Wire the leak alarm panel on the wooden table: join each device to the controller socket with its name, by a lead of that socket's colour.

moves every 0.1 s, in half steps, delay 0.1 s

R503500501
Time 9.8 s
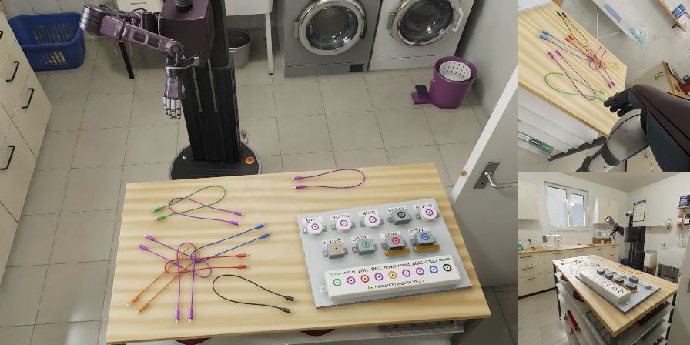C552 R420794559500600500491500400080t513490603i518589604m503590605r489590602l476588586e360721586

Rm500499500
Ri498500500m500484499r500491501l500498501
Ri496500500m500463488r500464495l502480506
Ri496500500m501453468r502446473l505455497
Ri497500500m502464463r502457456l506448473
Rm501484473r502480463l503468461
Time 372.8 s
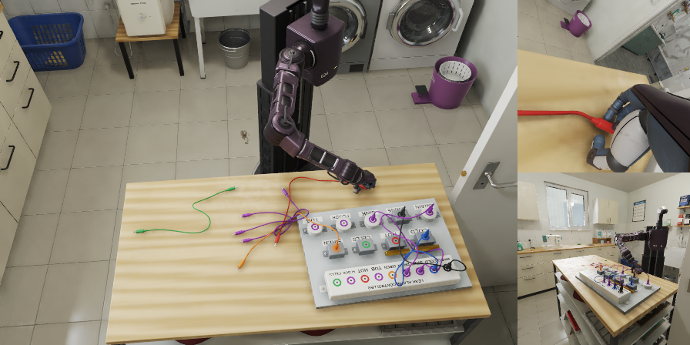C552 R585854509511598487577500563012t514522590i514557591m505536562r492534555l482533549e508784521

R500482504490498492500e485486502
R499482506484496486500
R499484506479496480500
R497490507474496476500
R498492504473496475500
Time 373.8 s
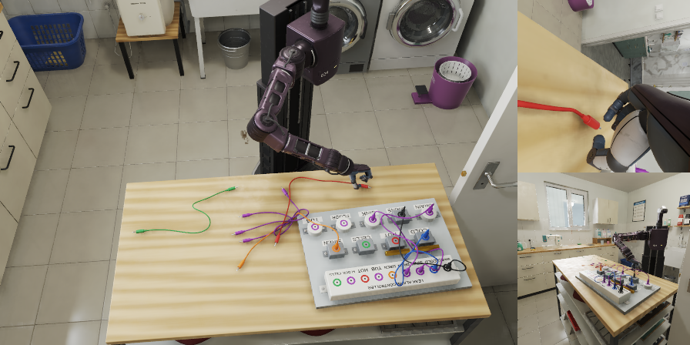C552 R585849509542579456573500569012t514522590i514557591m505536562r492534555l482533550e494784525

R500496504484498486500
R500498504490498492500
hold
hold
hold
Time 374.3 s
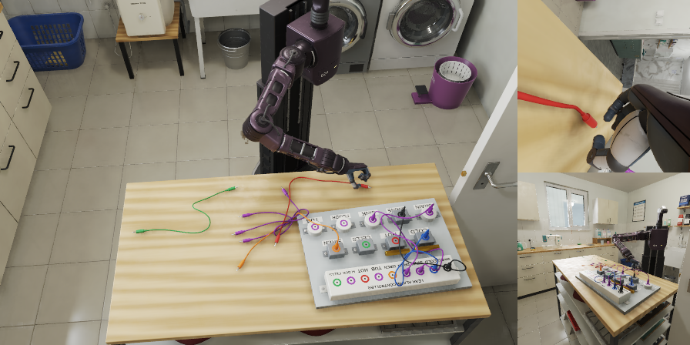C552 R585848509549570449572500570012t514522590i514557591m505536562r492534555l482533550e490786527

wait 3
R502500503
hold
hold
R502498503
hold
R502500503499496498500t500501500i500498500
R502502503498490497500t500505499i501495498m500500498r500500498l500500499
R503504505497480495500t500502500i500498499m499500500r500501500l501500500
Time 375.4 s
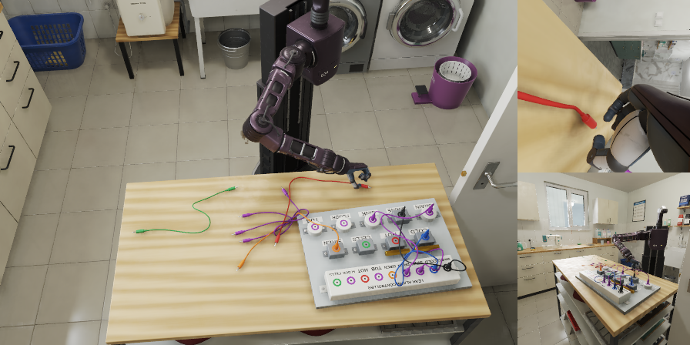C552 R585848509551570450570500571011t514523590i514556591m505536562r492534555l482533550e490786527

R506506506494472494500t501506498i501494498m500500498r500500498l500500499
R507508507493466493500t500500501i500499500m500500501r500500501l500500501
R509508506494462490500t501504499i501495499m500500499r500500499l500500499
R508510505494468490500t499497502i499503502m500500502r500500501l500500501
R505518504495478491500
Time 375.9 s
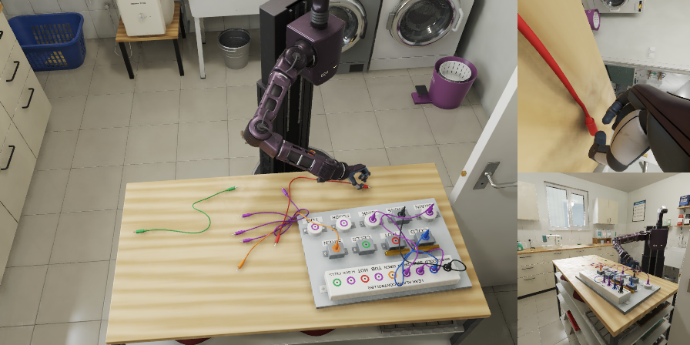C552 R587850510567564462550499587003t515528589i515551590m505536561r492534554l482533549e490795528

R503522505497488495500
R502520503499494498500t500498500
R501512502
R501506502
hold
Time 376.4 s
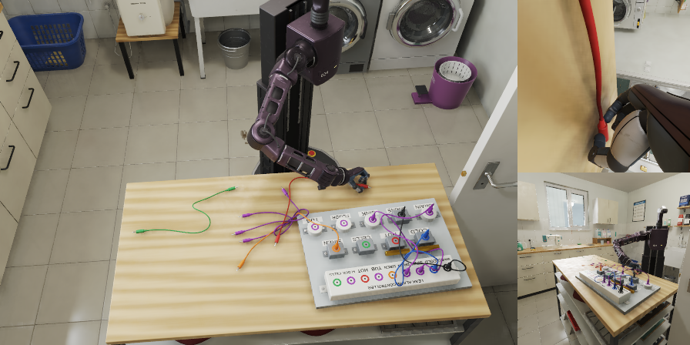C552 R587854511571562467542499591008t514524590i514555592m505536563r492534555l482533550e492799528

hold
Rt501505500i501495500
Re498508504
Ri501495500
Ri500495500
R500502500498500501500t500496500i501495500
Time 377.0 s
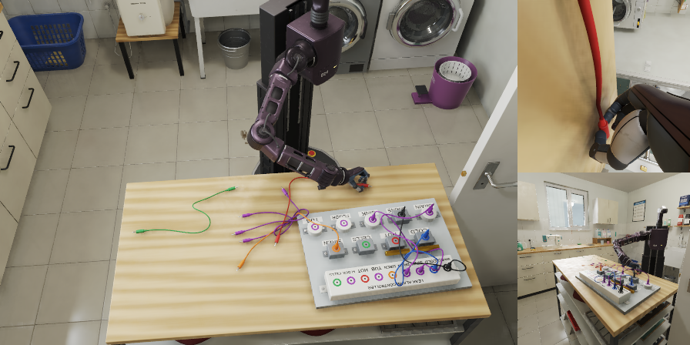C552 R587854511571562467543499590003t515528590i515551592m505536562r492534555l482533550e492800529

Rt500500499i500496498m500500499l500500499
Rt501506496i502493495m500500497r500500498l501500498
R500502500t501511495i502490493
Rm500500497r500500497l501500498
Rt501510496i502489494m500500497l501500498
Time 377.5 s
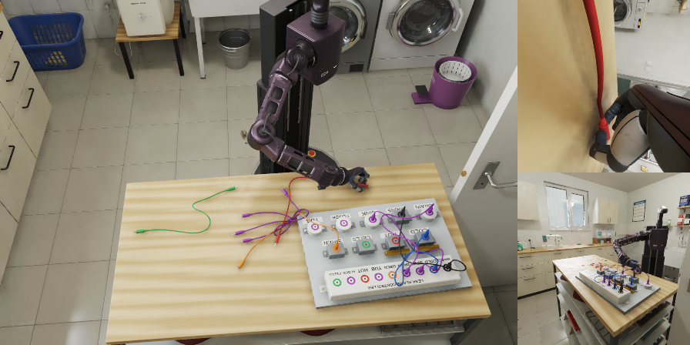C552 R587854511571562467543500590001t515528589i515548591m505536560r492534554l483533548e492800529

Ri502489495r500500498
Rm500500497r500500498l500500498
Rr500500498l500500498
hold
R497504499t502511495i499488493m500500498r500500498l500500498
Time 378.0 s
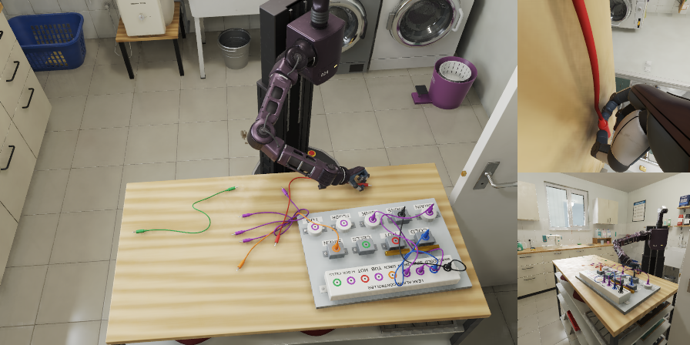C552 R588853511571561466543500590000t514529589i519547591m505536556r492534550l483533545e492800529

R498496501t503513494i500486491
R500484500t503514493i500486490m500501498r500501498l500501499
R504458502t504513494i502486491l500501499
R506440506t503508497i501490495m500501499
R513424510502498499500t502506498i501493496m500501499r499501499l500501499
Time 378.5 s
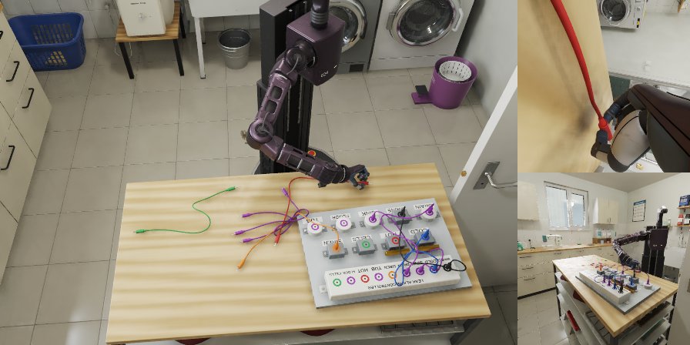C552 R587849511571562466543500590000t514529589i515547591m505537553r492534548l482534544e491798529

R520416514
R529412520501498497500
R535410523501496497500r500501499l500501500
R537412526501496497500
R540414527501496497500e522470486
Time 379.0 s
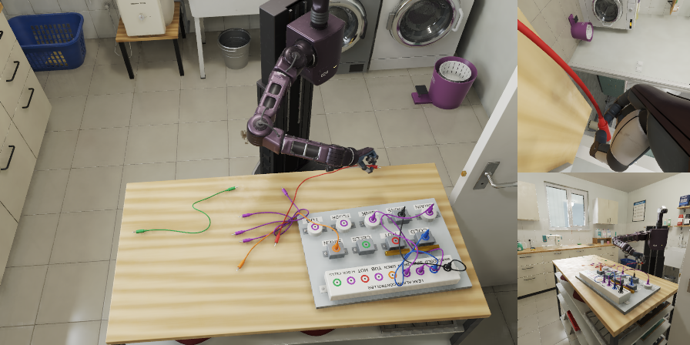C552 R594828515573561469541499591001t515529590i515548592m505538553r491535547l482535543e491791527

R540416527501498494500e520468487
R540412527501498494500
R538414528
R541414529501496497500
R540414527500496496500
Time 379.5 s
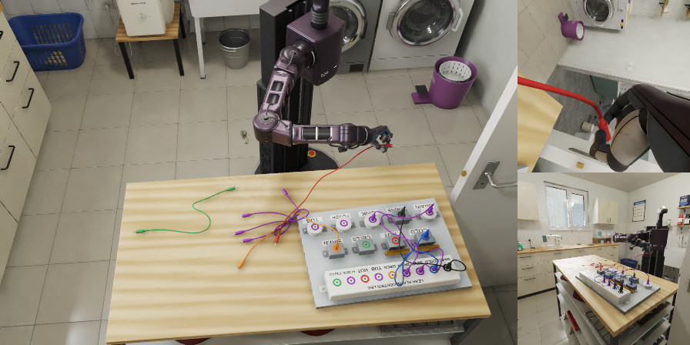C552 R603807521575559470539497592001t515529590i515548592m505538553r492536547l482535543e498784524

R540414527500496496500
R539412525498498492500
R535414523496498490500e532466495
R533414520493498485500e526468496
R531416516492498484500t502508497i502491495e524472497
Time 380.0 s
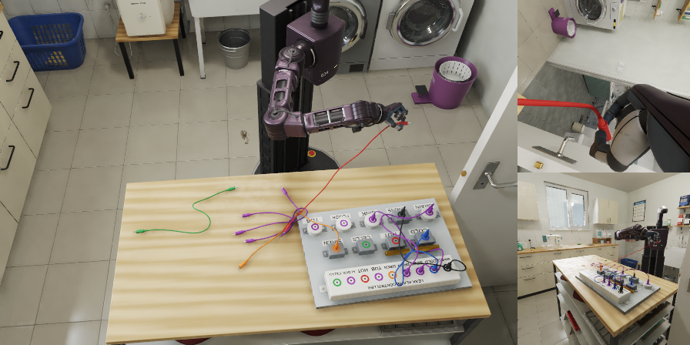C552 R613785526579554471536496593002t515528590i515548592m505538553r492536547l482535543e507777521

R531418516488500481500t501510496i502490494e527476498
R529420513488500481500t501511495i502488493e525476499
R526428512490500483500t501507498i501492496e519476500
R521440511491500485500
R515456509493500488500
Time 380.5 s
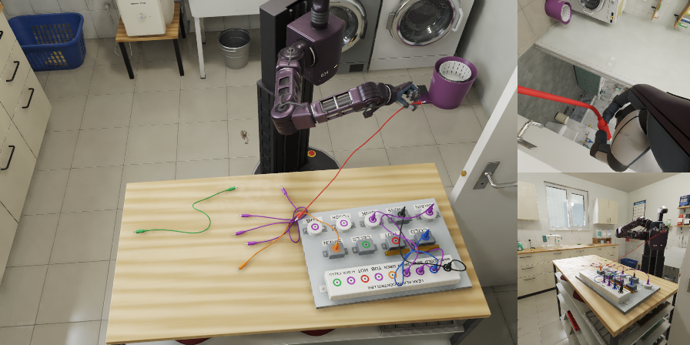C552 R620766529586540468535499594001t515529590i516547592m505538553r492536547l482535543e513770521

R511470507i501492495
R506486506498500497500
hold
R499498503
hold
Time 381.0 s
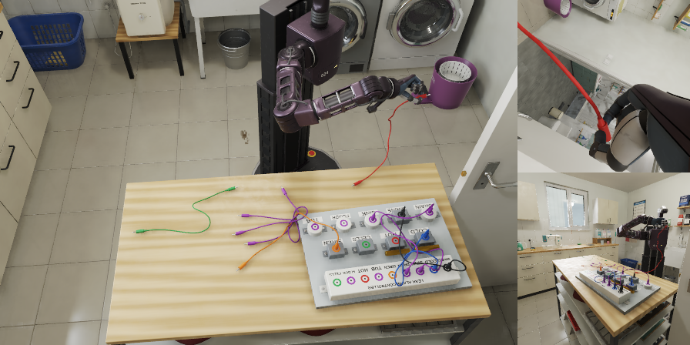C552 R622761530588535467535500594002t515528590i515547592m505538553r492536547l482535543e516768521

hold
hold
hold
hold
hold
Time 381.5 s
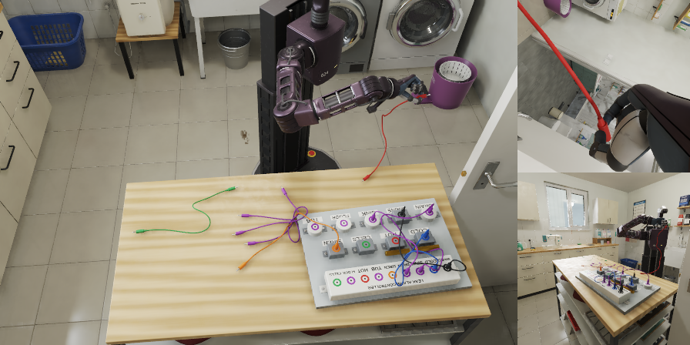C552 R622760529588535467535500594002t515528590i515547592m505538553r492536547l482535543e516768521

hold
hold
hold
hold
hold
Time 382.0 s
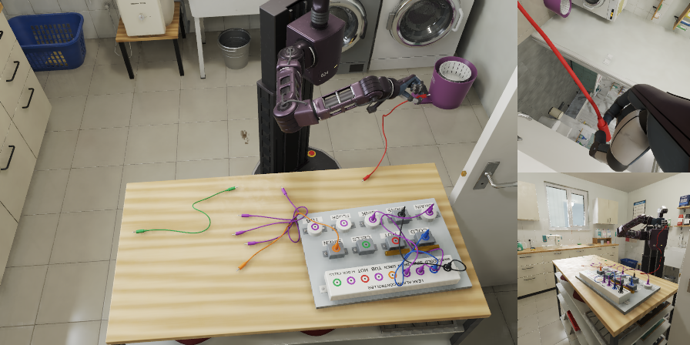C552 R622760529588535467535500594002t515528590i515547592m505538553r492536547l482535543e516768521

hold
hold
hold
R496506498501500502500
R491512489503502505500
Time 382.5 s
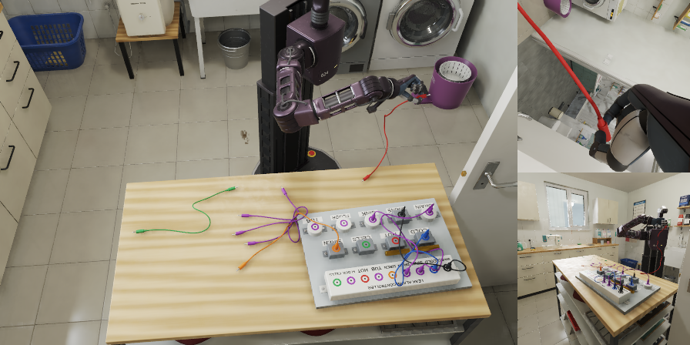C552 R622761529588535467535500594002t515528590i515547592m505538553r492536547l482535543e516768521

R486520481505508509500
R482524478508514514500
R481526477512520516500
R482526474514524519500
R484524474517528520500
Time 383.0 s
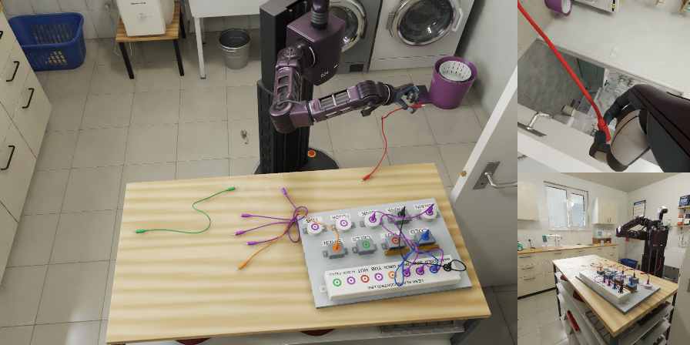C552 R617766523580545461545497589002t515528590i515547592m505538553r492536547l482535543e512769521

R484520474520530521500
R486516473519530519500
R487514471520530518500e493480504
R487514471520530518500e496478505
R487514468522532517500
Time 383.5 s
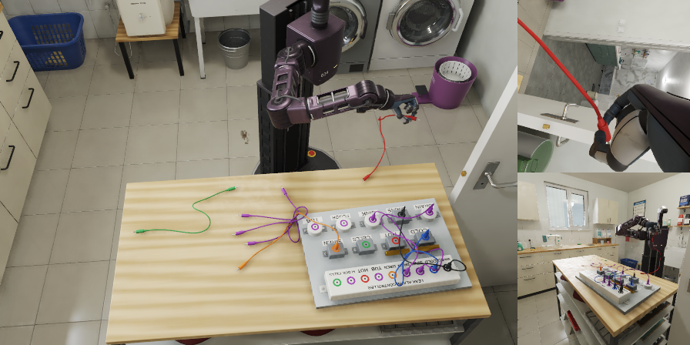C552 R613772516560565453567492574002t515528590i515547592m505538553r492536547l482535543e510765522

R487514468521532515500
R487514468521530515500
R487512468523530514500
R489514467523530514500
R488512465523530511500
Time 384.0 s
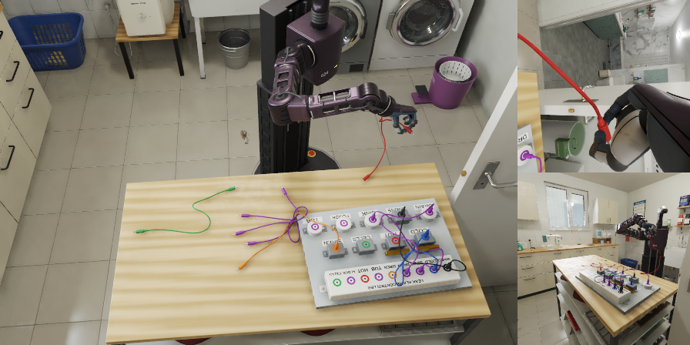C552 R609776507538580454585490552002t515528590i515547592m505538553r492536547l482535543e511761522

R488514465523530511500t501508496i502493496
R485514464525530510500
R486514466524530509500
R486514466526530508500
R486514466526530508500
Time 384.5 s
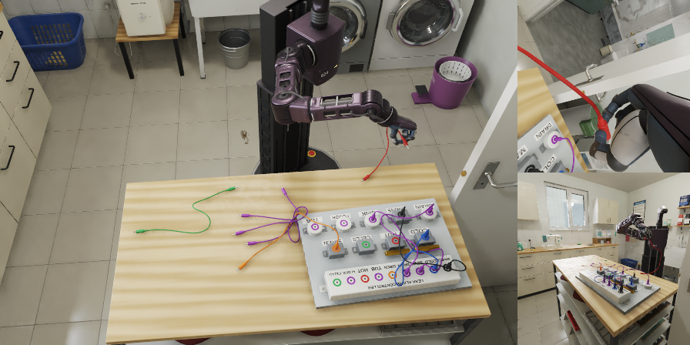C552 R605780498520592465596489526001t515529590i517547592m505538553r492536547l482535543e513760522

R487514463525532506500
R486516462526532505500e507496500
R484516463525530503500
R484514463525530503500
R484516466526530500500
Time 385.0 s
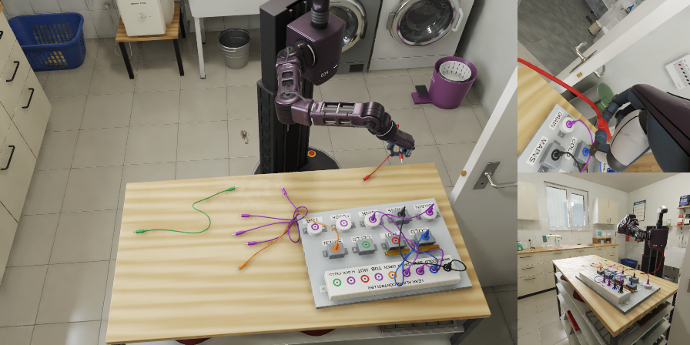C552 R601785489509598484600491498001t515529590i517548592m505538553r492536547l482535543e516760522

R484516463525532499500
R482516464525532499500
R482516464525530499500
R482514464526530496500
R481516462525532494500
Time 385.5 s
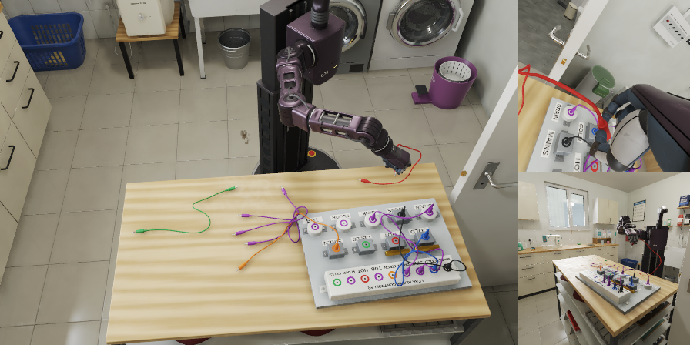C552 R596789479508600504595493470001t515529590i517548592m505538553r492536547l482535543e518762522

R481516462524532493500
R481516462524532493500
R481518462521532492500
R481518465520532490500
R480518463519534488500
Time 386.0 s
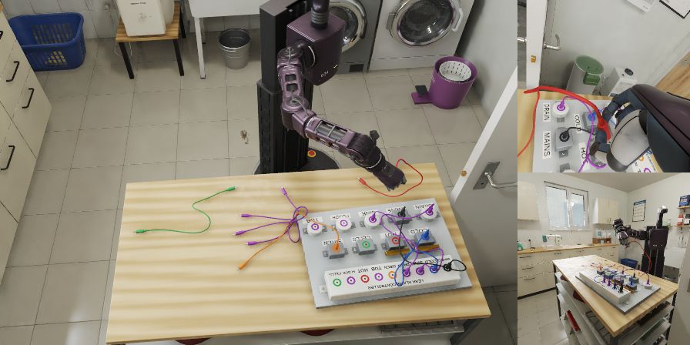C552 R592794470518596521583496444001t515529590i517548592m505538553r492536547l482535543e520765521

R478518464519534486500
R480518463517534485500
R478518464516534483500
R478518464513534483500
R479518466513532483500e487510498
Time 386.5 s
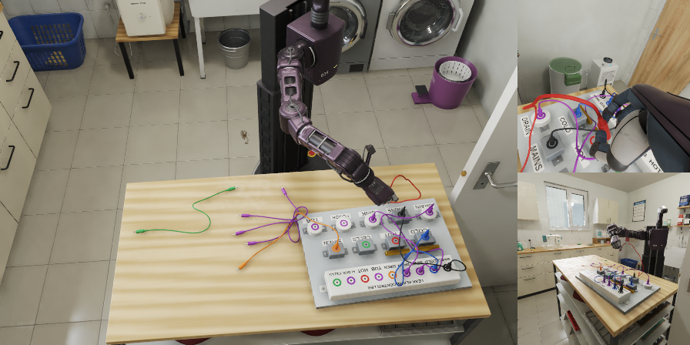C552 R588798460537589527563498422001t515529590i517548592m505538553r492536547l482535543e519770520

R478518464512534481500t502507497i500492495e486514497
R479516466511534479500e482520497
R480520468511534479500e478520502
R482522471508534479500
R487528480508534479500
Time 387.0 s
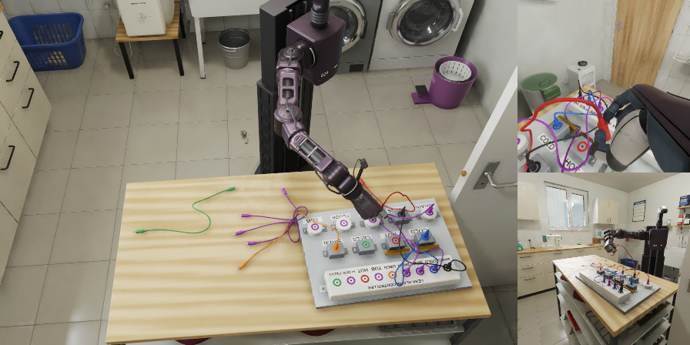C552 R583803451558578522538498408001t516529590i516547592m505538553r492536547l482535543e515774520

R489532486505534478500
R494538494505534478500
R500542500503532477500
R503546505502528480500
R504548507501524483500
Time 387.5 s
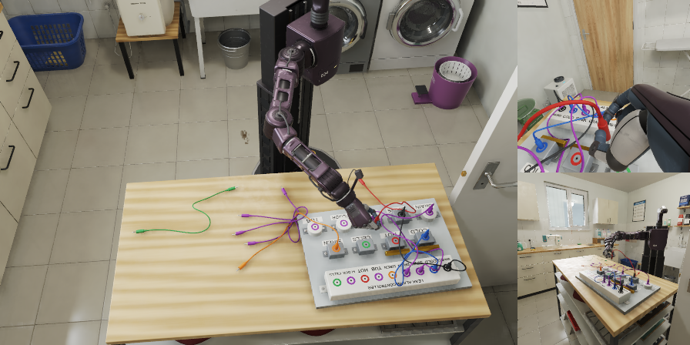C552 R582812447576565506510498401001t516529590i516547592m505538553r492536547l482535543e506778521

R507550507502516487500
R506552506502510492500
R506550506
R505542504
R504530502
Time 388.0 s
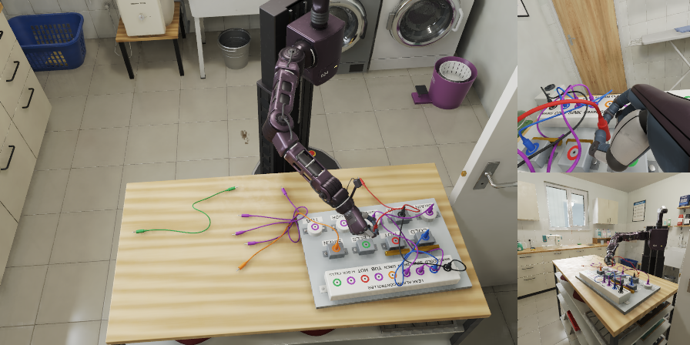C552 R583825447581558499499499400001t516529590i516547592m505538553r492536547l482535543e506781521

R502520503500502500500
R502508503
R500502504
hold
hold
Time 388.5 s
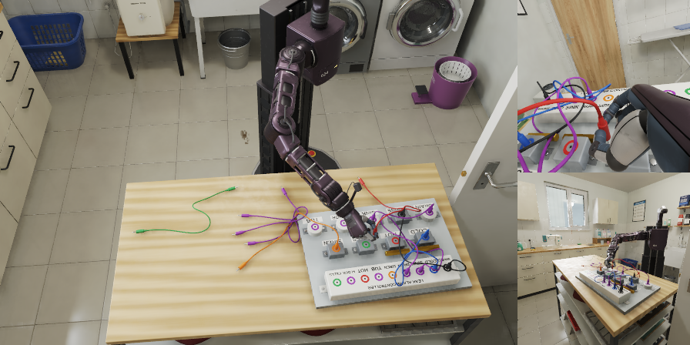C552 R584829447581558498499499400001t516529590i516547592m505538553r492536547l482535543e508784521

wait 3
R500494504
hold
hold
R501498506
hold
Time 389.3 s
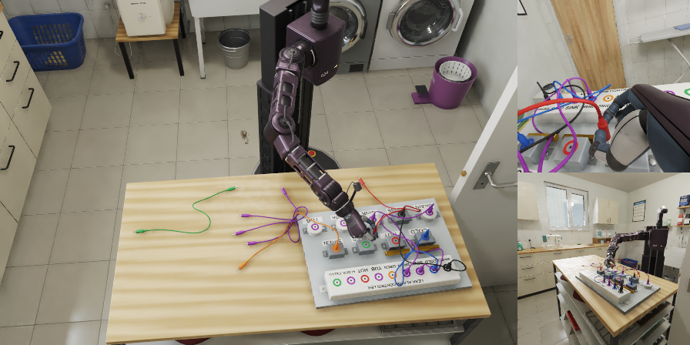C552 R584829447581558498499499400001t516529590i516547592m505538553r492536547l482535543e508784521

hold
R509500504
R518502506498500501500
R532506506498500504500
R539508506
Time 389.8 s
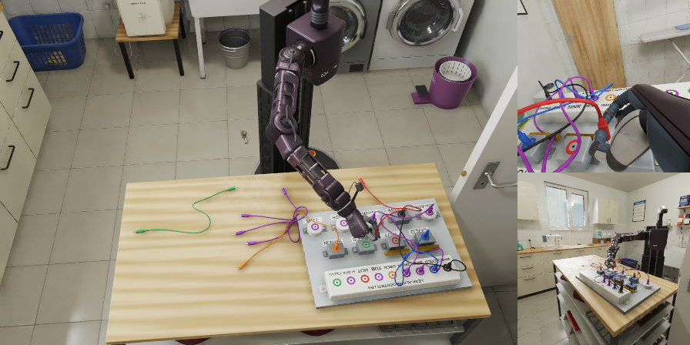C552 R586829447581559498499498400001t516529590i516547592m505538553r492536547l482535543e509784521

R546510507498500504500e551484495
R544510506498500504500t500508497e552484496
R536506506e541490498
R525504503499500503500e532496502
R514500503
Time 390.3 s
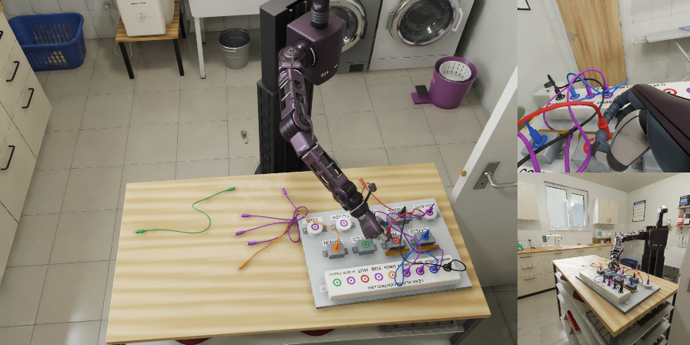C552 R596832448579561498499497400001t515529590i516547592m505538553r492536547l482535543e521780520

hold
hold
hold
R506500506
R512504504503500501500e501524502
R521506504504500500500e502544503
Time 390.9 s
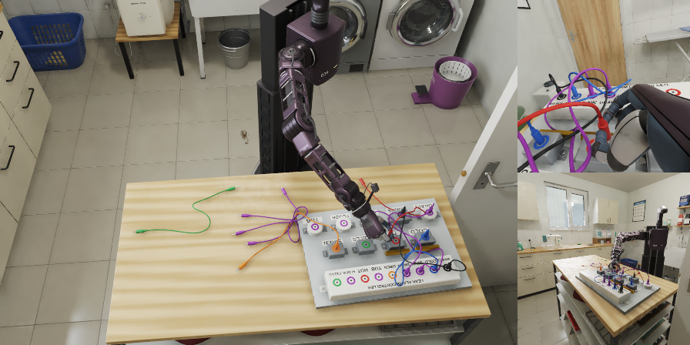C552 R597832448579561498499497400001t515529590i516547592m505538553r492536547l482535543e523780520

R523508500504500500500
R523510500504500500500
R520512502504500500500
R513510502
R505506504
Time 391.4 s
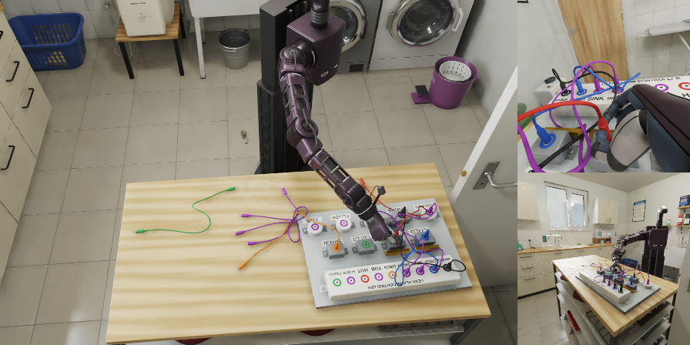C552 R602835447579561500499501400001t515529590i516547592m505538553r492536547l482535543e527790521

hold
hold
hold
hold
R502500503
R504502502
